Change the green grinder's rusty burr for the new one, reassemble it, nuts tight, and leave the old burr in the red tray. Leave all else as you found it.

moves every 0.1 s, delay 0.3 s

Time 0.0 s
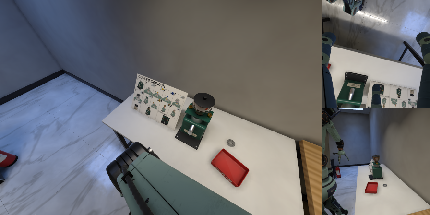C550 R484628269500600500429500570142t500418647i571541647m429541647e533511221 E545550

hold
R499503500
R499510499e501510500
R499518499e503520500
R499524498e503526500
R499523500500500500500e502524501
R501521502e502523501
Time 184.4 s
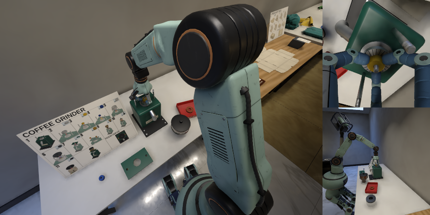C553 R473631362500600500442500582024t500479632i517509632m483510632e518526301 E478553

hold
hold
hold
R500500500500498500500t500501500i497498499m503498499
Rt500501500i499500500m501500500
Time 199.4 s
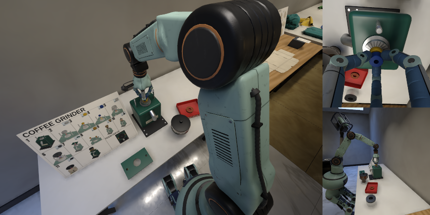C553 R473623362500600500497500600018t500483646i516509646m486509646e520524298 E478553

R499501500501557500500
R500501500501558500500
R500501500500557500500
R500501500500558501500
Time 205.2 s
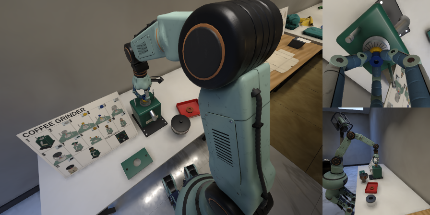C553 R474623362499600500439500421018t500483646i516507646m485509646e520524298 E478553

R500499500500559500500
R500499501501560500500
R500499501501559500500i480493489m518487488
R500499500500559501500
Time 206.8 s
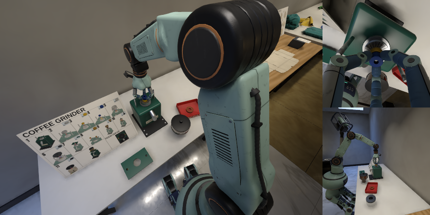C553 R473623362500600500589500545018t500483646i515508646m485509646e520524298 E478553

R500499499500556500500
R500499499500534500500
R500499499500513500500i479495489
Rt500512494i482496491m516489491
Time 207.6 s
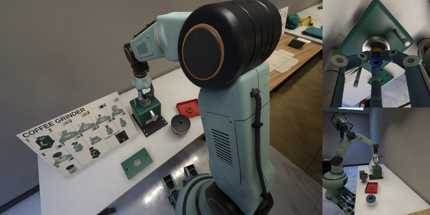C553 R473623362500600500574500433018t500483646i515508646m484509646e520524298 E478553

R500500499500495500500t500497500i503502500m498502500
R500500499500491500500t500497500i503502500m497502500
R500500500500472500500
R500500500500452499500
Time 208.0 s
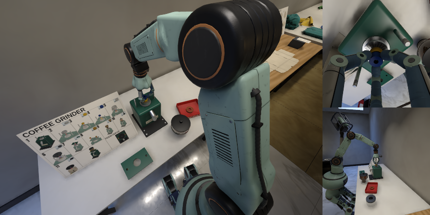C553 R473623362500600500576500435021t500481647i516508646m483509647e520524298 E478553

R500500500500442499500
R499500500500440500500t500499500i501501500
R500500500499441500500t500498500
R500500500499440500500m499500500
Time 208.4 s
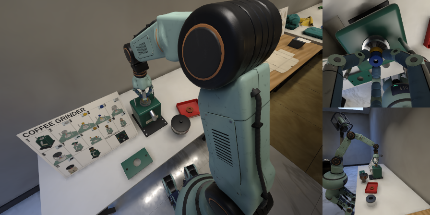C553 R474623362500600500598500480027t500479647i519510646m481511646e520524298 E478553

R500500500500439500500
R500500500500440500500t500499500i501501500
R500500500500440499500
R500500500500441499500
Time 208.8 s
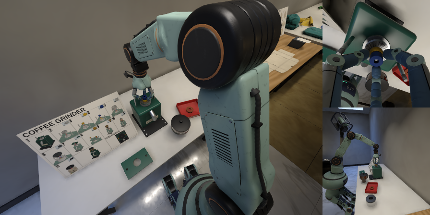C553 R473623362500600500577500563029t500477647i519511646m480511647e520524298 E478553

R500500500499441500500
R500500500499439500500
R500500500500440500500
R500500500500441500500
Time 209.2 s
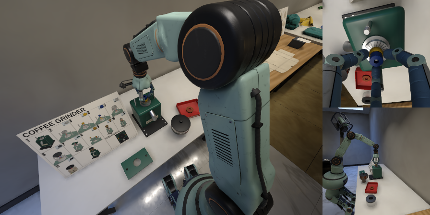C553 R473623362500600500499500600030t500477647i520512646m480511647e520524298 E478553

R500500500500440499500
R500500500500440499500
R500500500500440500500
R500500500499441500500
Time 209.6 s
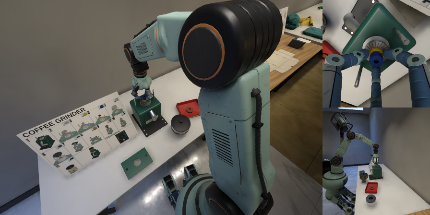C553 R473623362500600500421500562030t500477647i520512646m480511647e520524298 E478553

R500500500500440499500
R500500500500441499500
R500500500500440500500
R500500500500440500500
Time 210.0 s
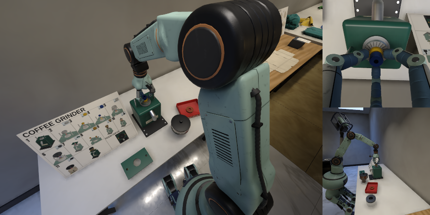C553 R473623362500600500403500477030t500477647i520512646m480511647e520524298 E478553

R500500500500440500500
R500500500500440499500
R500500500500441499500
R500500500499445500500
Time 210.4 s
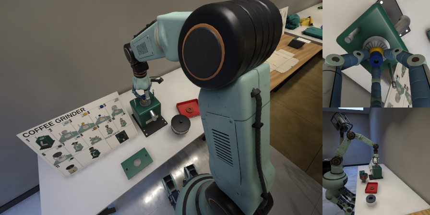C553 R473623362500600500458500409030t500477647i520512646m480511647e520524298 E478553

R500500500499465500500
R500500500500487500500
R500500500
hold
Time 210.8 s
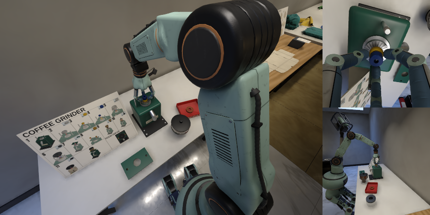C553 R473623362500600500538500407030t500477647i520512646m480511647e520524298 E478553

Rt500505500i497498500m504498500
R500500500500501500500
R500500500500502500500t500505500m504498500
R500500500500504500500t500505500i496498500m505498500
R500500500500509500500t500500499m501500500
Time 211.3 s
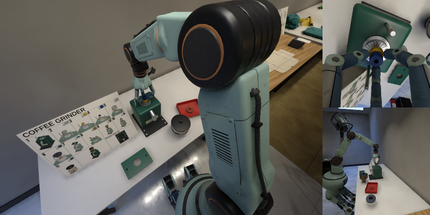C553 R473623362500600500542500409029t500477647i520511646m480511647e520524298 E478553

R501500500500528500500i496498501
R501500500500548500500t500505498i496498498m505496497
R500500500500557500500t500512496i489494494m513492493
R499500500501559500500t500517493i482491488m520488488
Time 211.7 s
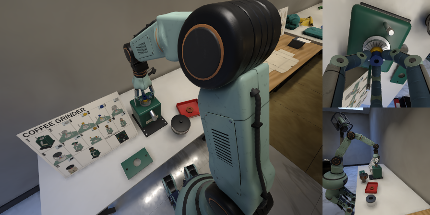C553 R473623362500600500535500406022t500482647i517509646m484510647e520524298 E478553

R499500500501560500500t500517492i480491488m521487487
R500500500500560501500m520486487
R499500500500560501500
R499499500500560500500
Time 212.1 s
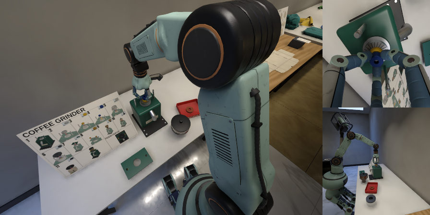C553 R474623362500600500459500409019t500484646i516507646m485511646e520524298 E478553

R499499500500559500500i480493489
R499500501500559500500
R499500501500561501500
R500500501501561501500
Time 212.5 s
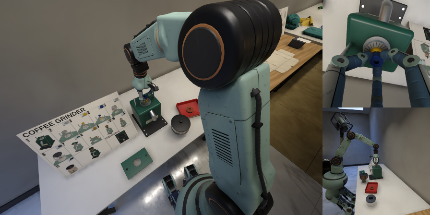C553 R474623362500600500403500476018t500484646i516507646m485511646e520524298 E478553

R500500501501561500500
R500499501500560500500
R500500501500560501500
R500500501501560501500i480494489m519485488
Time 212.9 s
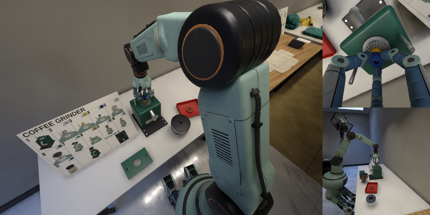C553 R473624362500600500420500561018t500484646i516507646m486511646e520524298 E478553

R501499501501560500500
R501500501500560500500
R501500501500560500500
R501500501501560500500
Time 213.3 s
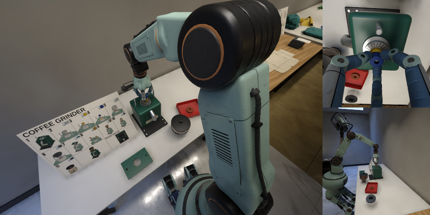C553 R473624362500600500498500600018t500484646i516507646m485511646e520524298 E478553

R502500500501560500500
R502500500500561501500i480495490
R502500500500560500500
R501500500500559500500
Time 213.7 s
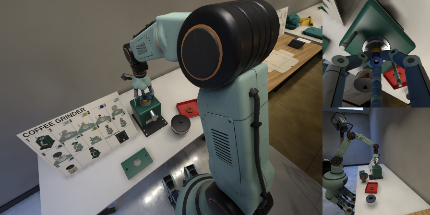C553 R473624362500600500576500564018t500484646i515508646m485510646e520524298 E478553

R501500499501560500500
R501500499500555500500
R501500499500535500500
hold
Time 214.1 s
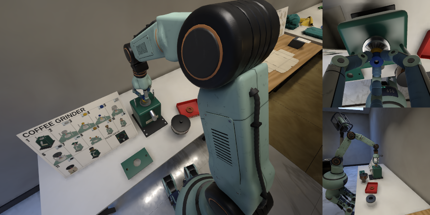C553 R473624362500600500598500479018t500484646i515508646m485510647e520524298 E478553

hold
hold
R500500500500500500500
hold
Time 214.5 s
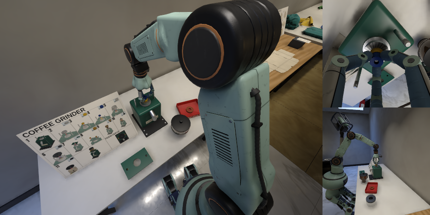C553 R473624362499600500574501433018t500484646i515508646m485510647e520524298 E478553

hold
hold
R500500499500499500500t500510495i488497494m513491493
R500500499500497499500t500502499i498499499m502498499
R500500499500496499500t500498500i501501500m499501500
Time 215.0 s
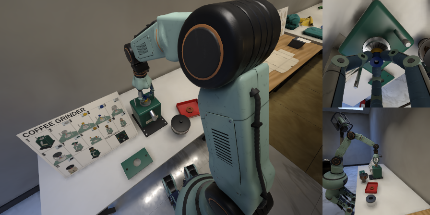C553 R473624362499600500574501432018t500484646i515509646m485510647e520524298 E478553

R500500499500491500500t500496500i503502500m497502500
R501500499500472500500t500496500i504502500m496502500
R501500499500452500500m497502500
R500500500500442500500t500498500i501501500
